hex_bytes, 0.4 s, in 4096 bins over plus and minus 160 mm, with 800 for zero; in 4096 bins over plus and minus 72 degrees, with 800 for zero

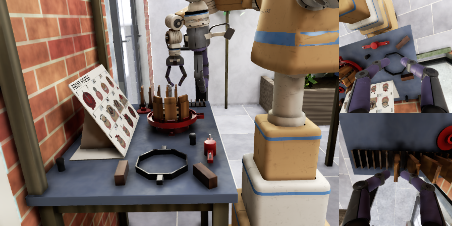R 17 317 1404, 0 100 0, -100 0 5, 20, tips 0 -19 146, 0 18 146. L 81 165 700, 10 99 5, -29 8 -95, 22, tips 0 19 146, 0 -19 146. Base. Camera 441, -2 32 95, 100 5 0

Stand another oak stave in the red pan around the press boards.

803806871800800800F0880085F8018007AB801800800800800800800D38800800800800800800800800800
